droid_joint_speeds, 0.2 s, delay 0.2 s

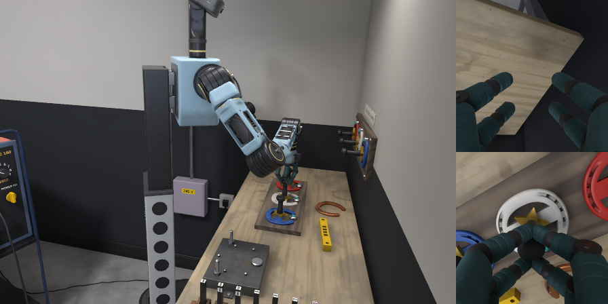R joints 28 33 -51 112 43 -101 22, 387 -128 103, 0 0 -100, 83 55 0, 0, tips 20 -4 129, 19 6 130, -19 5 129, -19 -6 129. L joints 56 73 -90 125 38 -61 -33, 423 278 110, 39 5 -92, 15 98 12, 38, tips 19 27 131, 19 -27 131, -19 -27 131, -19 27 131. Torso joints 823. Base. Camera -154 -1258 609, 24 92 -30, 97 -25 3

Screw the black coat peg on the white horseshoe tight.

[-0.34, -0.37, 0.42, -0.01, -0.45, -0.23, 1.80, 1.00, 0.000, 0.000, 0.000, 0.000, 0.000, 0.000, 0.000, 0.000, 0.000, 0.000, 0.000, 0.000, 0.00, 0.00, 0.00, 0.00, 0.00, 0.00, 0.00, 0.66, 0.000, 0.000, 0.000, 0.000, 0.000, 0.000, 0.000, 0.000, 0.000, 0.000, 0.000, 0.000, 0.000, 0.000, 0.000, 0.00]
